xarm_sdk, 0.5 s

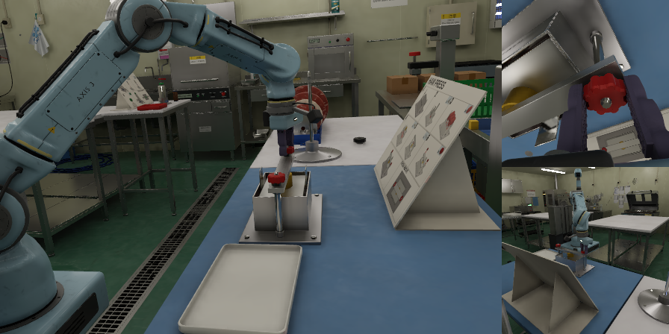R 467 -446 133, 0 0 -100, 94 -33 0, 31. Camera -492 -551 364, 95 18 -27, 17 -98 -8
arm.set_servo_cartesian([466.7, -446.1, 133.0, -180.0, 0.1, 70.7])
arm.set_gripper_position(360)

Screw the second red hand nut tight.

arm.set_servo_cartesian([478.1, -436.8, 132.8, -179.9, 0.1, 10.8])
arm.set_gripper_position(256)
